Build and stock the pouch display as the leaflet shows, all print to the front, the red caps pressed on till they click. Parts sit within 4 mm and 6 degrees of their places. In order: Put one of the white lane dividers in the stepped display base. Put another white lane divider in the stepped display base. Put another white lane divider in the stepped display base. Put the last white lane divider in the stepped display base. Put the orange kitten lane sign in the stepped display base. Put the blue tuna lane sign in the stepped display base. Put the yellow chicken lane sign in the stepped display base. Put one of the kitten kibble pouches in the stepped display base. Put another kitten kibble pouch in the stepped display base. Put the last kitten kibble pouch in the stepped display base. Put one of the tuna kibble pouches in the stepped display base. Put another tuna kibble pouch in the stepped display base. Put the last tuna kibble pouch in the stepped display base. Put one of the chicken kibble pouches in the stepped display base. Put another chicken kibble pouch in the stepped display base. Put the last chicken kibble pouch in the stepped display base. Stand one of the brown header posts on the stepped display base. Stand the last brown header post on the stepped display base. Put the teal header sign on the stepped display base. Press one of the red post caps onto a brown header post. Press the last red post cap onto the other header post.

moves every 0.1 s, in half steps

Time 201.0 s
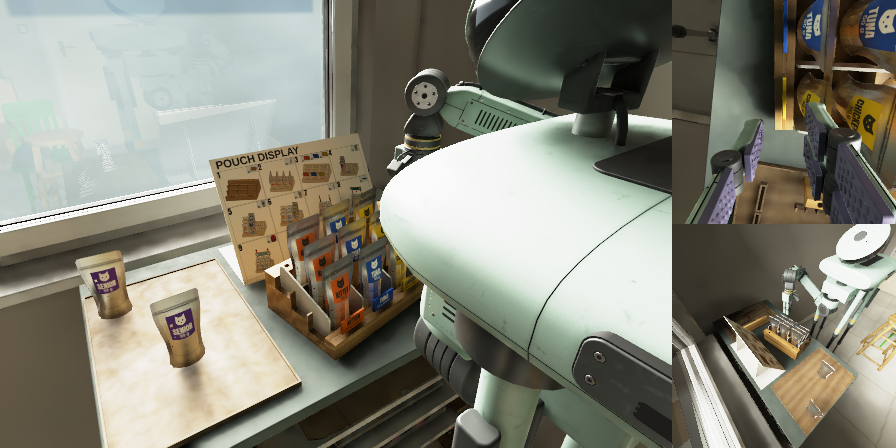C528 R541598430500600500429500571031e618569395

R502500501 B491467499
B489462499
B488459500
B488458500
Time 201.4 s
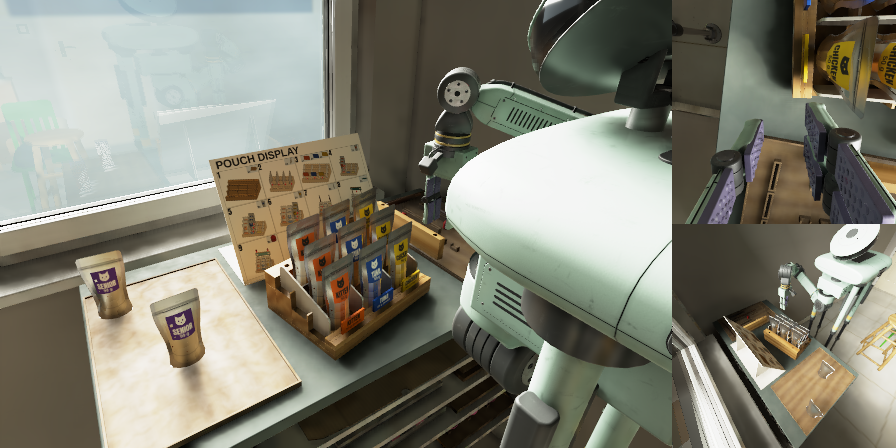C528 R556598435500600500429500571031e633569400

B489460500
B490463499
B491468499
B493474499
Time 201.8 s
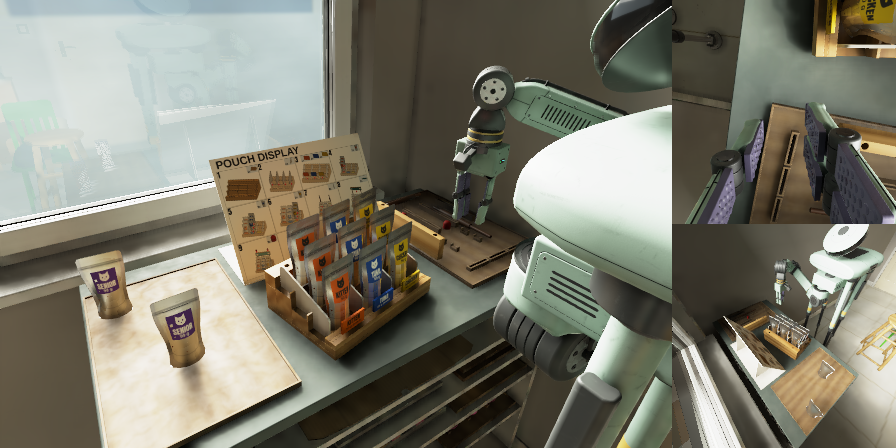C528 R572598440500600500429500571031e649569405

B495481500
B497488500
hold
hold
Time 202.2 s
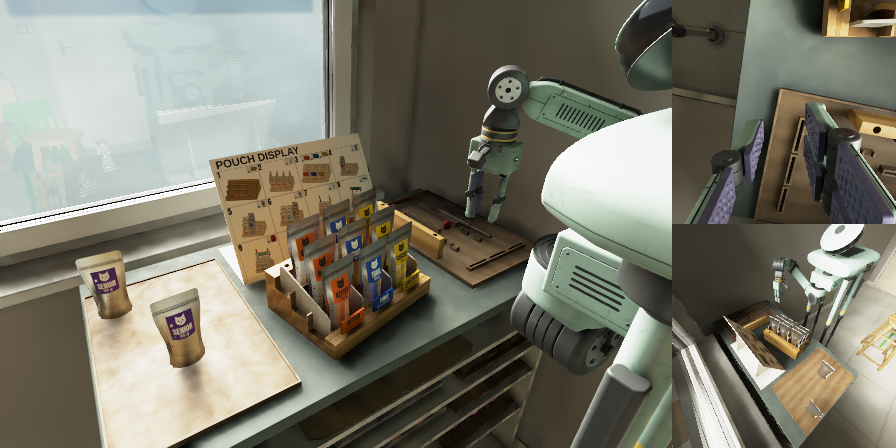C528 R577598442499600500429500571031e654569407

hold
hold
hold
R506500512500496500493
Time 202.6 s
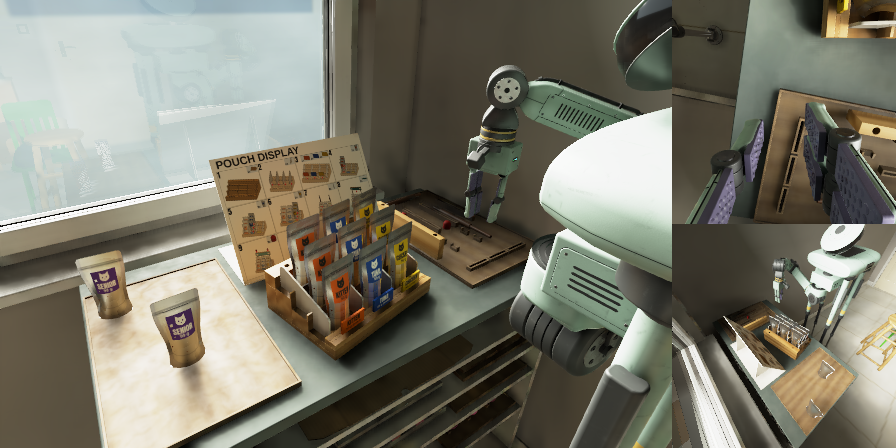C528 R577598442500600500429500571031e654569407

R513500527500490500500e499492494
R526514553501474498500e501496496
R536528573504456498500e503506500
R542542588504444498500e505524511
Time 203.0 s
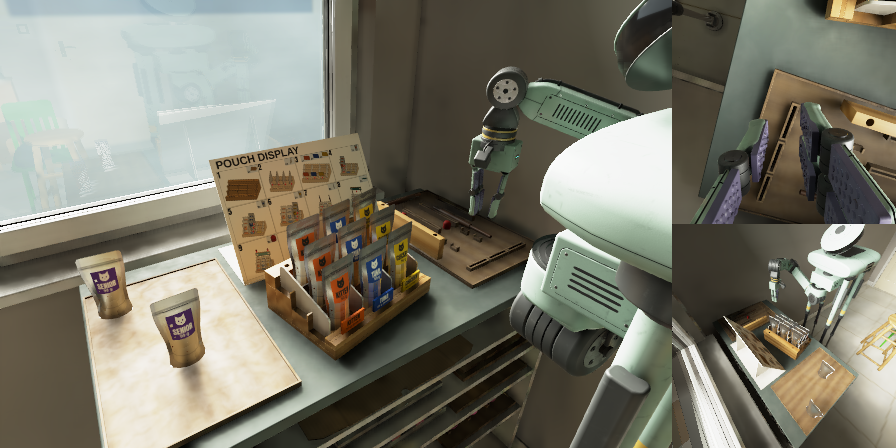C528 R581600451500600500418500558024e654569406

R545548595504436498500e505524511
R544552592507436498500e502522511
R546554593507434498500e504532515
R544552592508436499500e501522513
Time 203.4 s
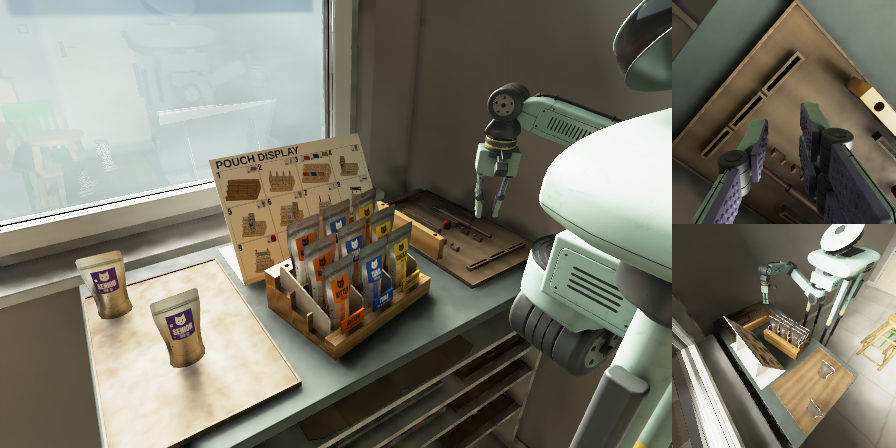C528 R590611470500600503401500517024e654574410

R543554593507436500500e498524516
R543554591507436500500e498540523
R543558591507434500500e496552529
R539560585507438500500e493552530
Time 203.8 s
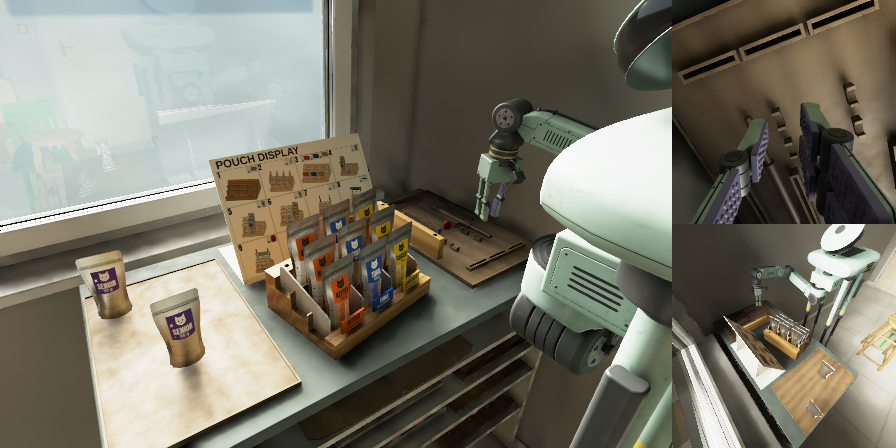C528 R599622489497600506404499472024e653582415

R536556576507446500500e492544524
R526546556504464501500
R515532533503484500500
R505518514
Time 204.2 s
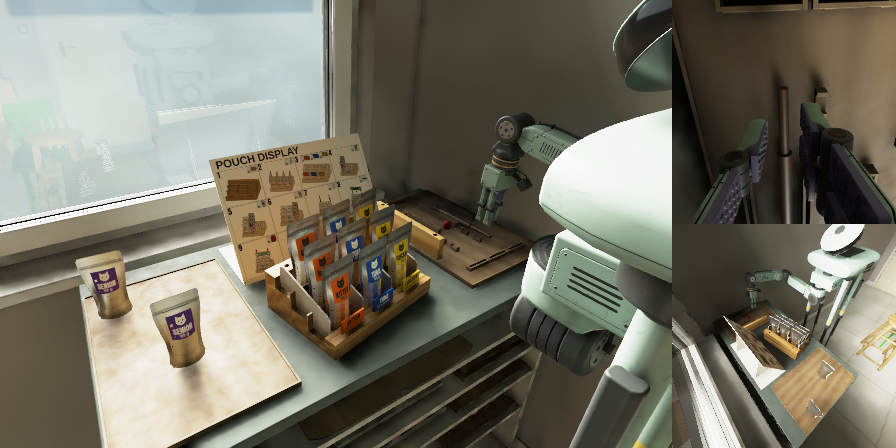C528 R605631500495600507415499447024e651589419

hold
R500500500502500501500
hold
hold
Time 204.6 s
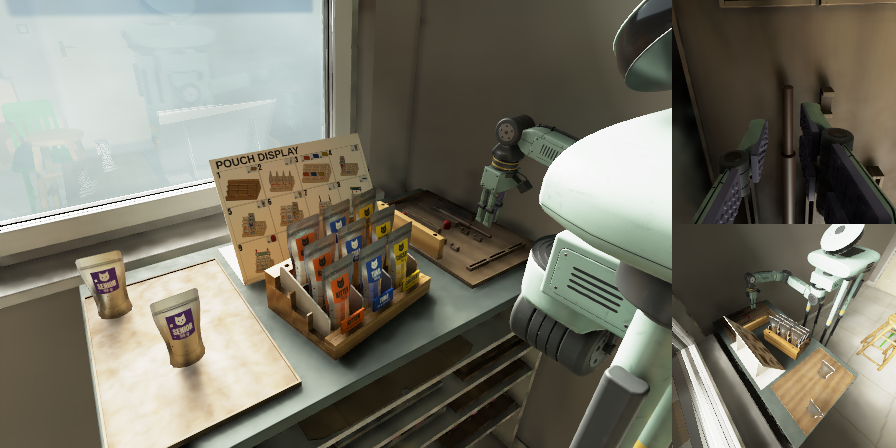C528 R605632501494600508415500447024e652589419

hold
hold
R498500499
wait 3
R497512498500498500500
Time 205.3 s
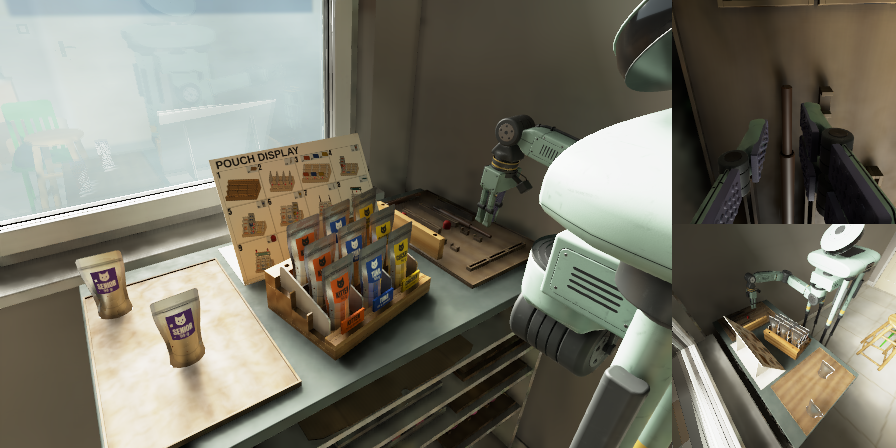C528 R605632501494600508415500447024e652589419

R495524496501496498500
R497538498
R501542498500498500500
R501536498
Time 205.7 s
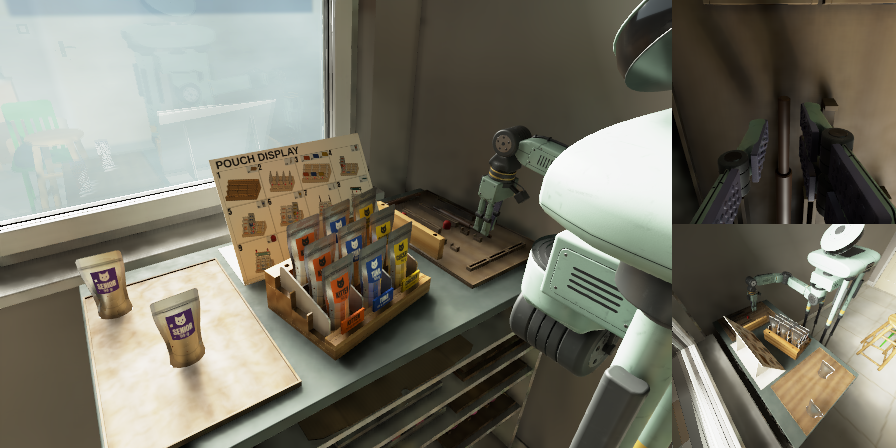C528 R604640500494600508416500445024e653593419

R500526500
hold
hold
R500500500
R500500500500500500476
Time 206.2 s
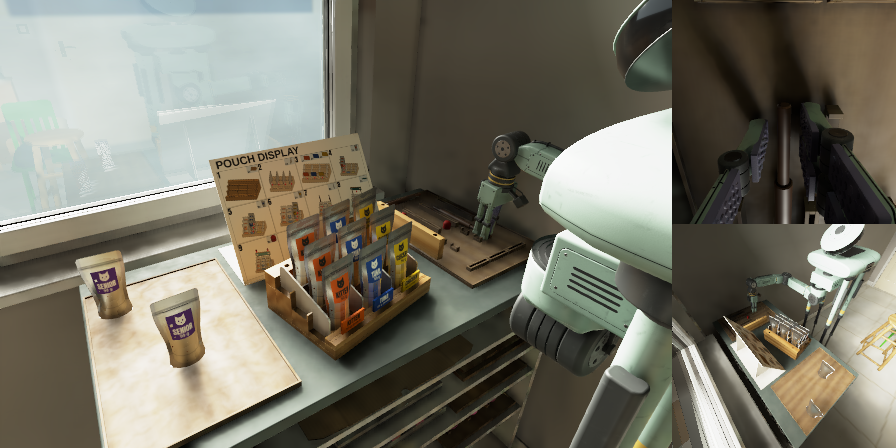C528 R604642500494599508416500445024e653595419

hold
hold
hold
hold
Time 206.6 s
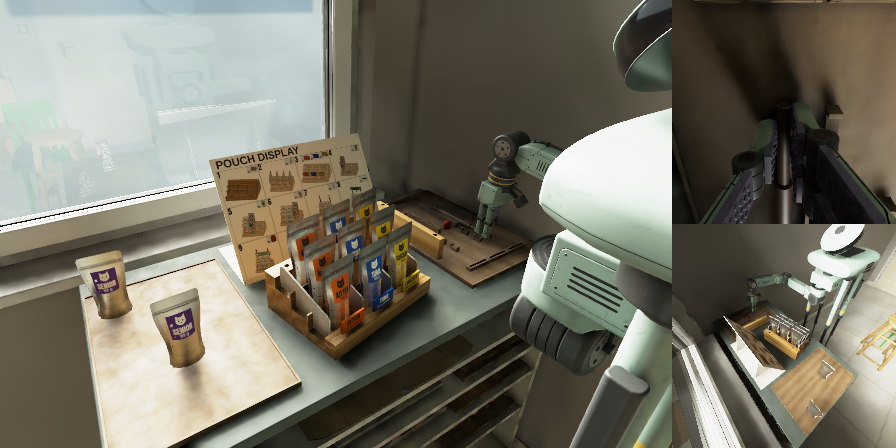C528 R604642500494599508416500445009e653595419

hold
hold
hold
hold
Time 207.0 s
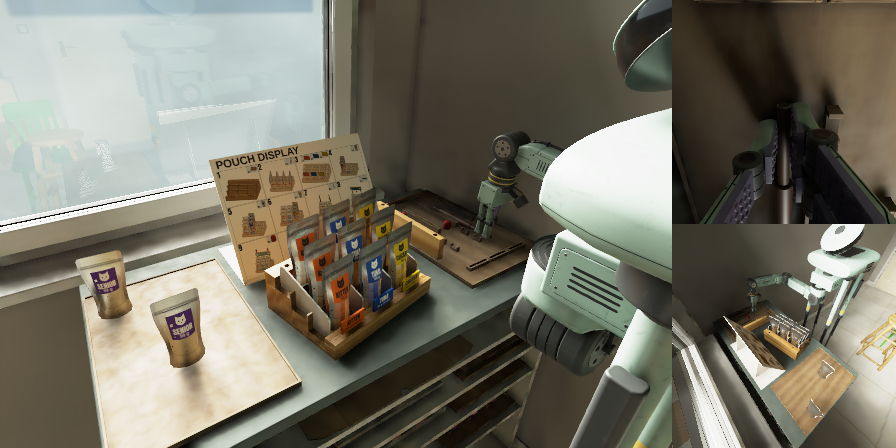C528 R604642500494599508416500445009e653595419

hold
R500484500e500482497
R498466499
R492438494497506498500
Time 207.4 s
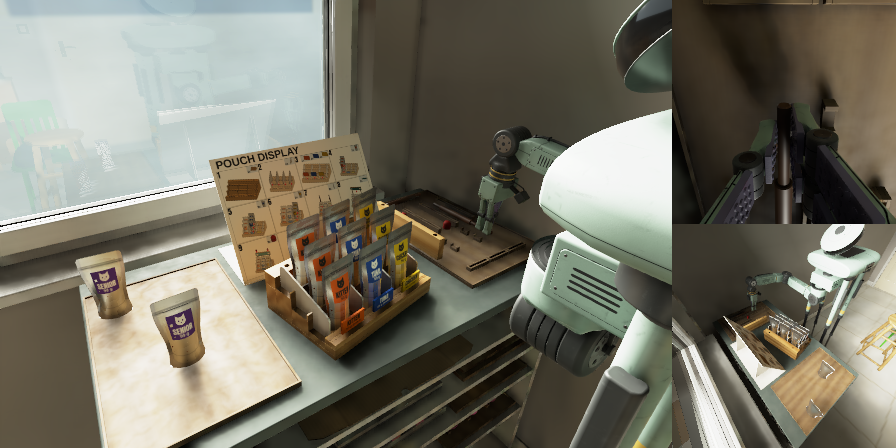C528 R604637500495600508416500445009e653592418

R481418489494514495500
R464406481490528493500e469432519
R451406472489540492500
R440410466487546491500
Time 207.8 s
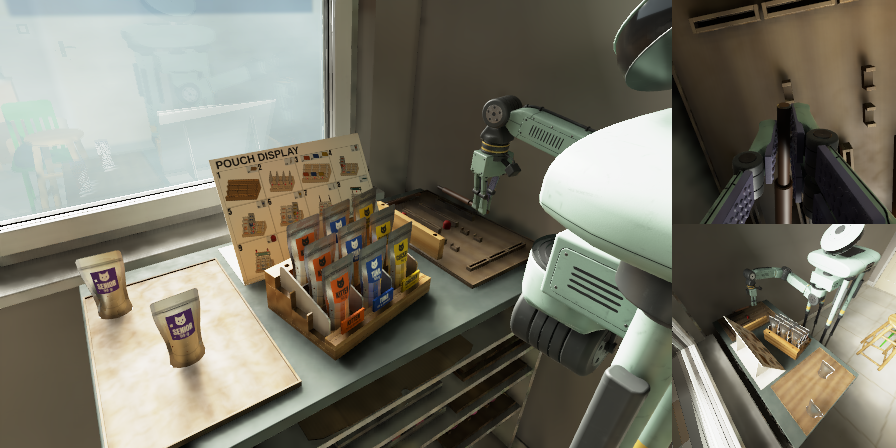C528 R596619495501600502406502465009e647580422

R435416463488548493500
R429420461488550499500e458444517
R425424457489550505500e463448510
R423430459490548510500e469456505
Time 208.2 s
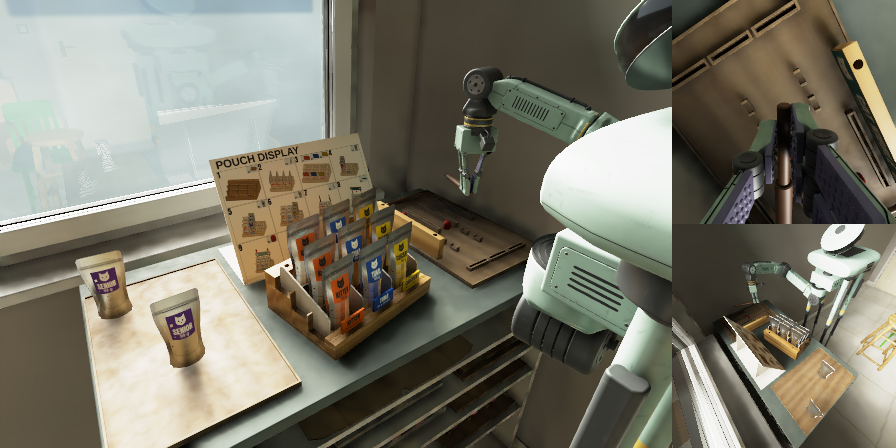C528 R582602487500600494400500499009e638569425

R420430457489546515500e473464503
R419432456484544518500e474472506
R415434453477542521500e470476510
R417436454470540520500e469480512
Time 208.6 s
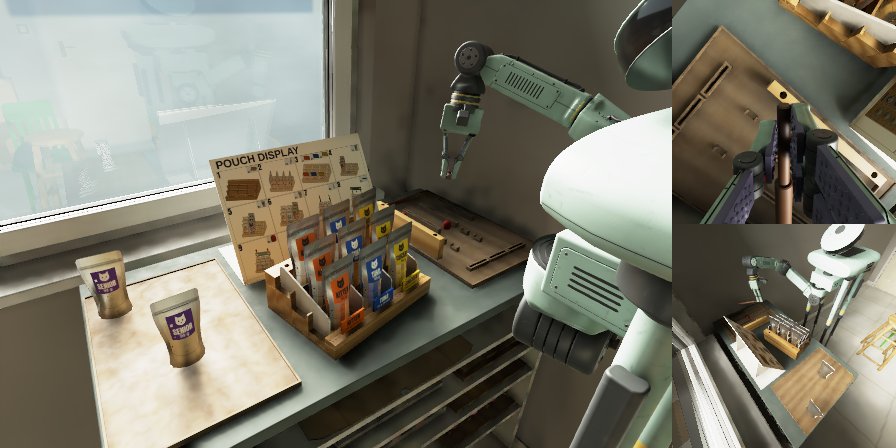C528 R565589478485598484405491530009e633562426

R414436452466538522500e468488516
R414436452460536521500e466510530
R414436452456536520500e464518536
R414438452454534519500e467530538
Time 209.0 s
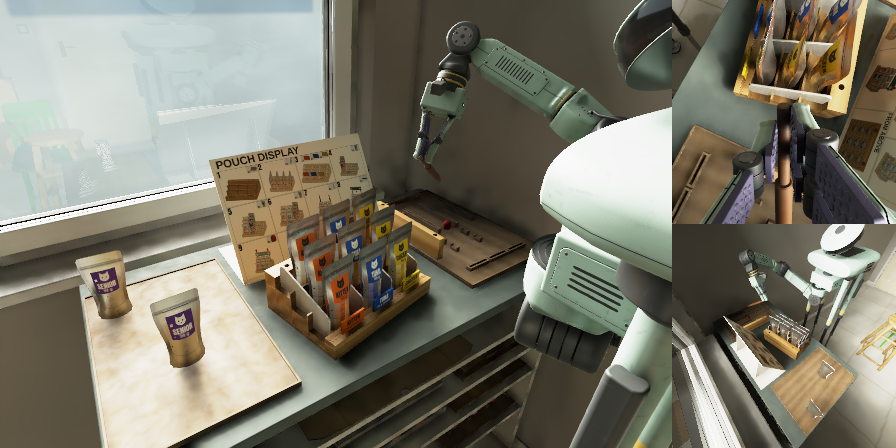C528 R548575468467587464417491556009e625562431

R417440454460532518500e475538534
R415438453464530518500e478536531
R414436455467530518500e475538531
R414436455471530519500e479546529
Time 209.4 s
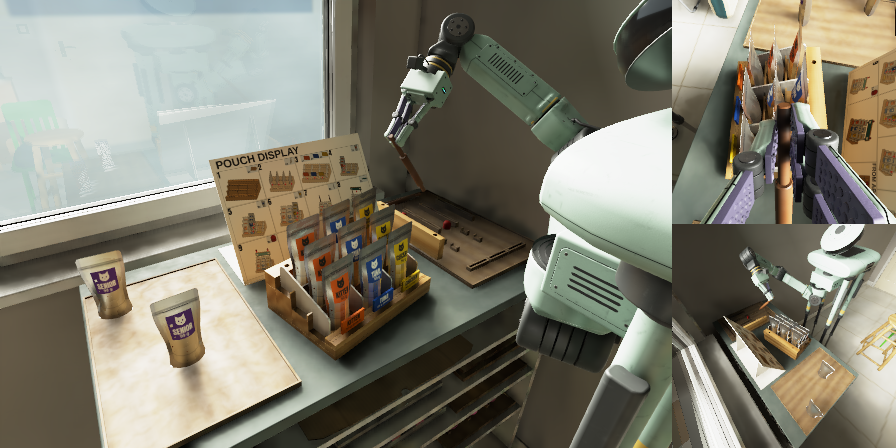C528 R533564459451574454430498571009e620569438

R414438455475528521500e482536524
R414438455479526522500e484530518
R413438454482526524500e485520514
R411442452484524525500e489510509
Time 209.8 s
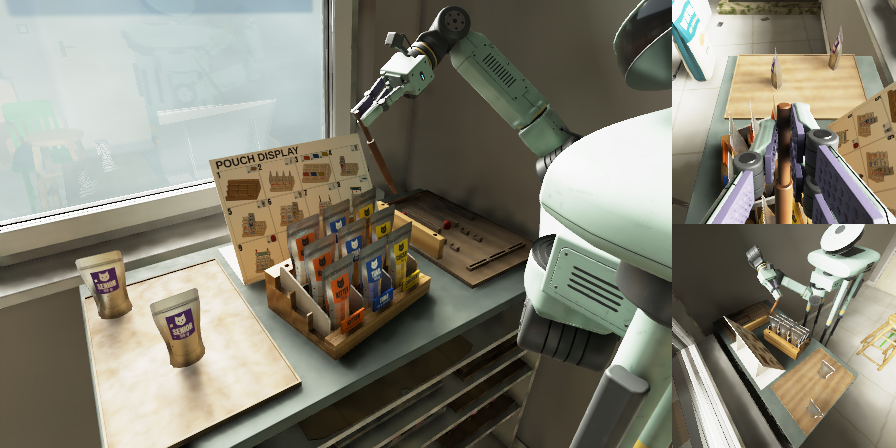C528 R513550448431556455446501584009e615574442

R413446454487522525500e496502502
R407450452488520526500e493498502
R407458452490520527500e490498503
R402476451490518527500e492504504
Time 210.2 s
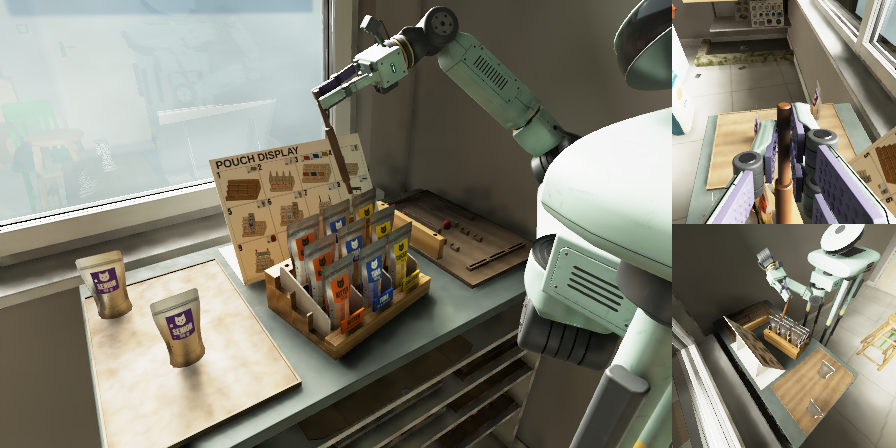C528 R494540438417540461458501591009e613573442

R405498451490518527500
R419536458490518527500
R440572471492516529500e532542501
R468598486493514527500
